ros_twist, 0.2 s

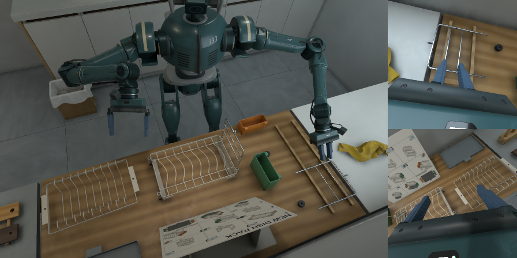R 462 -302 305, 70 -12 -70, -17 -98 0, 110. L 563 509 89, 68 13 -72, 16 -99 -3, 26. Base. Camera 953 -170 1000, -56 11 -82, 16 99 3

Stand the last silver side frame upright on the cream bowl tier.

right_twist: {linear: {x: 0.000, y: 0.000, z: 0.000}, angular: {x: 0.00, y: 0.00, z: 0.00}}
right_gripper: {position: 0.110}
left_twist: {linear: {x: 0.022, y: 0.177, z: -0.070}, angular: {x: -0.09, y: -0.03, z: 0.03}}
left_gripper: {position: 0.026}
cmd_vel: {linear: {x: 0.000, y: 0.000}, angular: {z: 0.00}}
